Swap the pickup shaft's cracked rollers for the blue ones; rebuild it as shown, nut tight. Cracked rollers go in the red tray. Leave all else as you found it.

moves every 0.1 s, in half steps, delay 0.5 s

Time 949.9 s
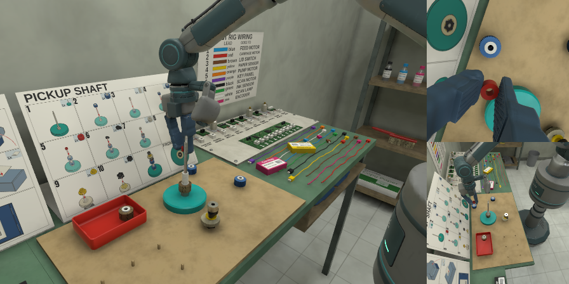C525 R490593427511599490579485440018e555478394

hold
R502498498
R507502506
R515510515
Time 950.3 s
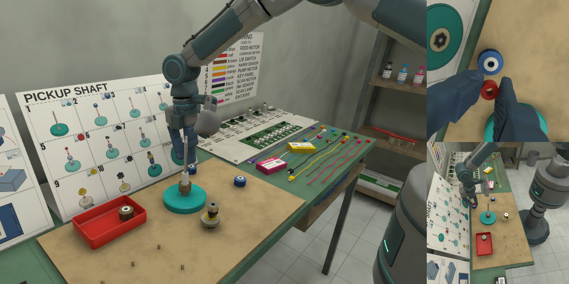C525 R491600429512599491579485440018e554483397

R517518518
R514522513
R509520506
R504514503
R502508500
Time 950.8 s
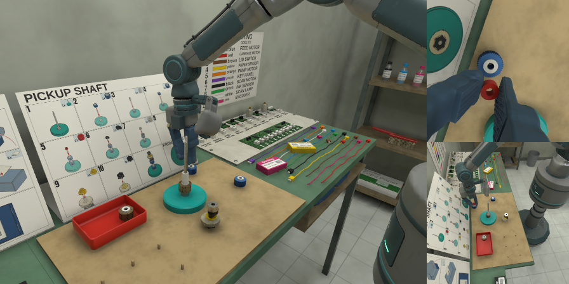C525 R492601430511599491579486440018e554483397

hold
hold
hold
hold
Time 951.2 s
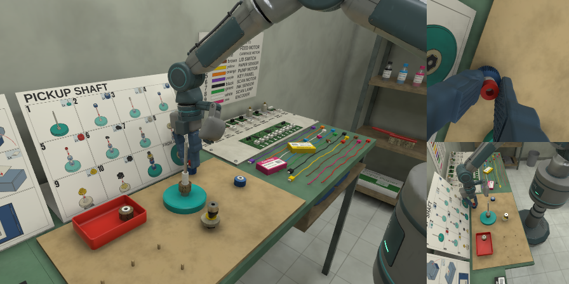C525 R494606432512599491579485440018e554485400

hold
R500498498
hold
hold
R502498498
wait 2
R502498498500500500503
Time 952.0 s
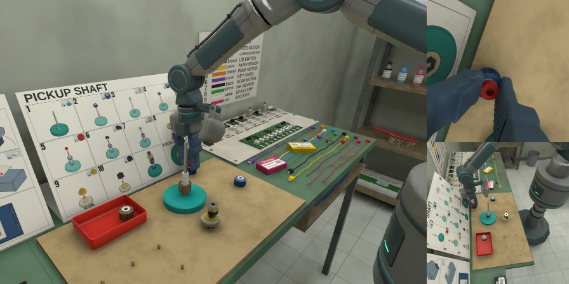C525 R494607432511599491579485440018e553486400

hold
R502498498500500500504
hold
hold
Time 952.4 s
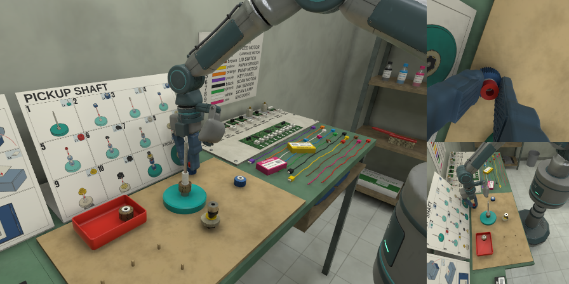C525 R494607432512599491579485440018e553486400

R502494498
R505486497
R505474497
R504462493497498504500
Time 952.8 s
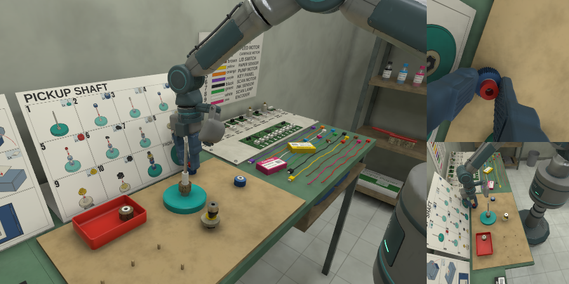C525 R494607432512599491579485440023e553486400

R503456474484490517500
R506456452467482530508
R506460438453476539500
R506466432447474542500
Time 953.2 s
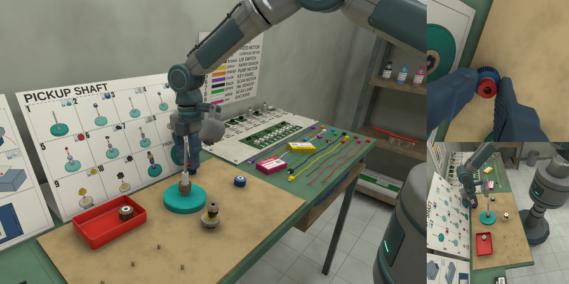C525 R495606432512599491579485440023e554485400

R505474434447474538500
R504480438455476532500
R502488447469484520500
R501496457484492509500
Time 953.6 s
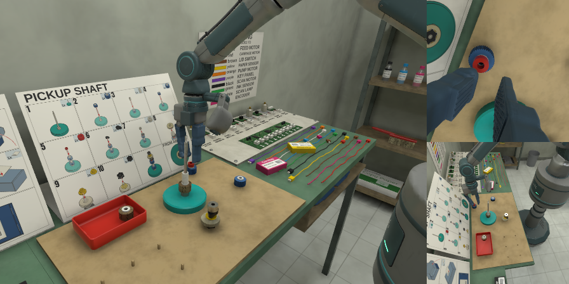C525 R495598426501598480584488447023e559476400

R501500476491498502500
R500500490496500501500
hold
hold
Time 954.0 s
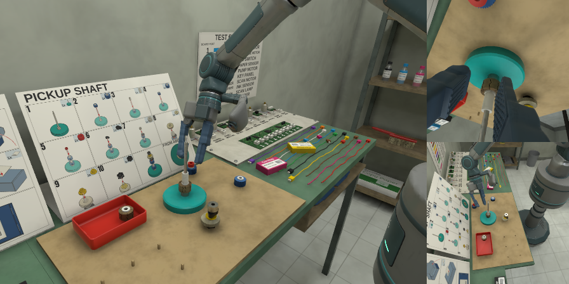C525 R496592412482582445594498467031e564475406

R494508478500500500493
R488516457
R486516450
R488510459
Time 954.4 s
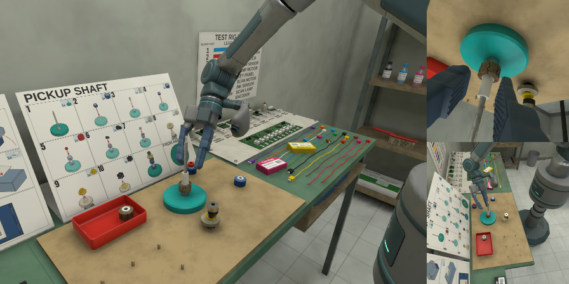C525 R496592407481577439595500470031e563476406

R492504470
R496500481
R496498489
R496498497
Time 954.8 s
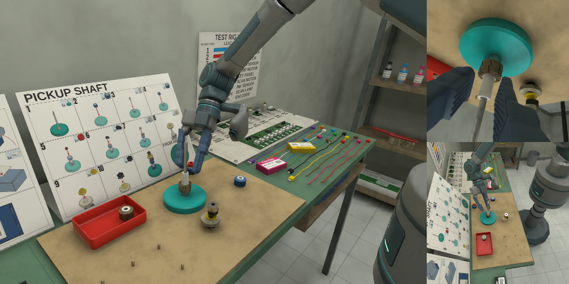C525 R494594402481576438596500471024e561477404

hold
hold
R502496498500500500485
hold
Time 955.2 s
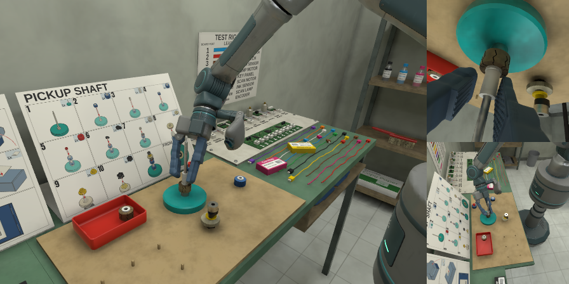C525 R492596396481577438596500470024e559477401

hold
hold
hold
R502498500
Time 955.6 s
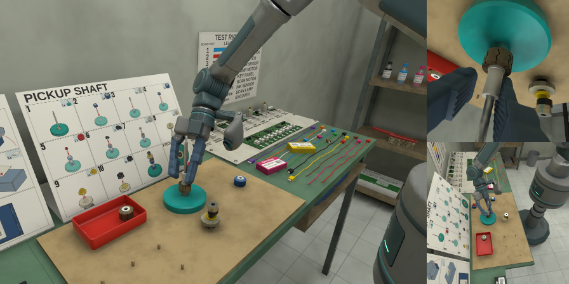C525 R491596395481576438596500470024e559477401

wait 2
R502468498
R502436500
R502408500
R502396500
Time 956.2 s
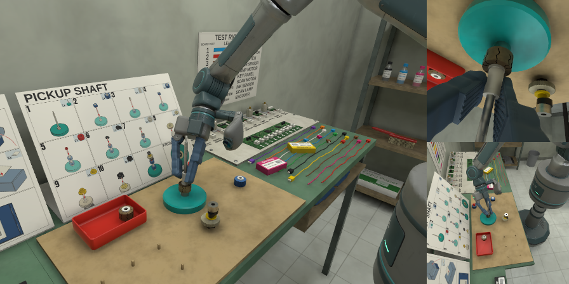C525 R491596395481576438596500470014e559477400

R502392500
R502400500
R504418499
R508438500
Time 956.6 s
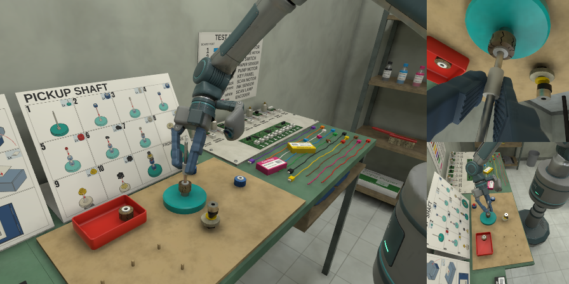C525 R491589395481576438596500470014e561473399

R523470497
R542500494
R562532494
R575560495
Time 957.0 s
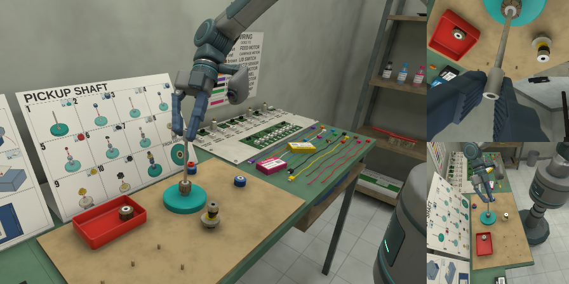C525 R491565395481577439595500470014e568461395

R575580495
R567590493
R556594495
R548596495
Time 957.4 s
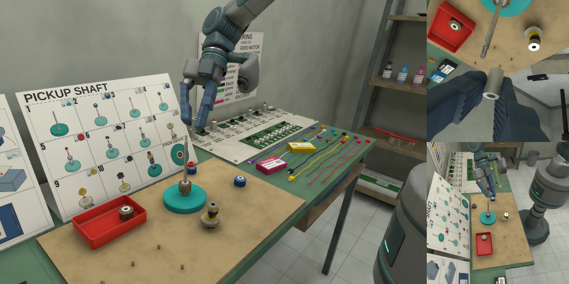C525 R497561395481576438595500470014e573456393

R536590495
R525580497
R513564498
R506546499
